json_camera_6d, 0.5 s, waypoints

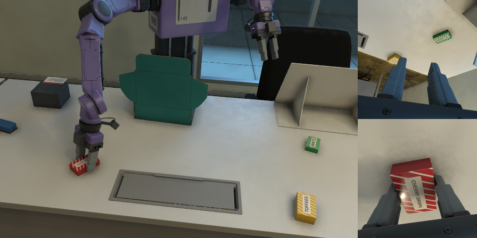R -310 144 1082, -21 90 37, 73 40 -56, 52. L 331 -229 1189, 17 98 4, 94 -17 28, 35. Base. Camera 1483, 4 -84 -55
{"right": {"position": [-0.310, 0.144, 1.082], "rotation": [0.649, -0.151, 0.745, 0.730, 0.399, -0.555], "gripper": 0.052}, "left": {"position": [0.331, -0.229, 1.189], "rotation": [-0.287, 0.008, 0.958, 0.943, -0.173, 0.284], "gripper": 0.035}, "base": [0.000, 0.000, 0.000]}

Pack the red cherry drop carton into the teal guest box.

{"right": {"position": [-0.310, 0.143, 1.082], "rotation": [0.646, -0.154, 0.748, 0.732, 0.401, -0.550], "gripper": 0.047}, "left": {"position": [0.332, -0.229, 1.190], "rotation": [-0.281, 0.006, 0.960, 0.946, -0.168, 0.278], "gripper": 0.035}, "base": [0.000, 0.000, -0.001]}
